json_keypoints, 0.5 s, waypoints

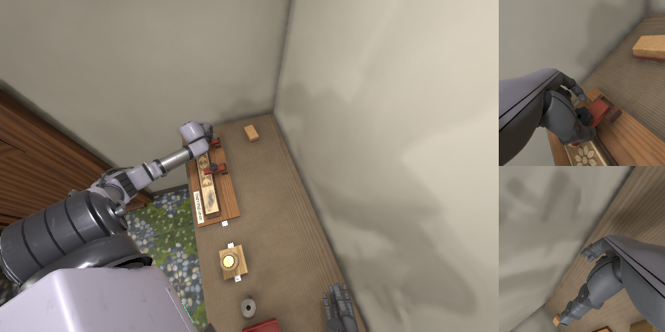R 356 -171 1001, 60 80 -8, 33 -34 -88, 96, tips 15 -12 123, 26 105 124, 5 106 125, -16 106 122, -40 102 103. L 404 603 864, 2 -1 -100, -65 -76 0, 31, tips 15 -14 124, 23 -77 125, 5 -44 73, -11 -41 65, -27 -37 59. Base. Head 50 63. Camera 201 48 1651, 29 35 -89, 77 -64 0
{"right": {"points": [284.0, -266.4, 1011.4, 337.0, -151.2, 1052.4, 375.0, -190.7, 950.2], "thumb": [15.0, -12.1, 123.1], "index": [25.9, 105.4, 124.4], "middle": [5.0, 106.3, 125.3], "ring": [-16.1, 106.2, 121.7], "little": [-39.7, 102.0, 103.2]}, "left": {"points": [401.2, 604.5, 983.7, 387.3, 583.5, 863.6, 420.4, 622.3, 863.8], "thumb": [14.6, -14.4, 124.4], "index": [23.2, -77.4, 125.1], "middle": [5.0, -43.5, 73.1], "ring": [-11.4, -40.7, 64.5], "little": [-27.0, -37.3, 58.5]}, "base": [0.0, 0.0, 0.000], "head": [0.872, 1.100]}

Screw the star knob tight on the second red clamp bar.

{"right": {"points": [283.5, -265.8, 1011.6, 337.6, -151.0, 1052.2, 374.5, -190.6, 949.6], "thumb": [15.0, -12.0, 123.1]}, "left": {"points": [393.9, 613.5, 983.6, 380.5, 592.5, 863.5, 408.8, 635.0, 863.7], "thumb": [14.7, -14.9, 124.7], "index": [23.9, -77.4, 125.1], "middle": [5.0, -43.6, 73.3], "ring": [-11.5, -40.0, 66.0], "little": [-27.2, -37.2, 58.8]}}
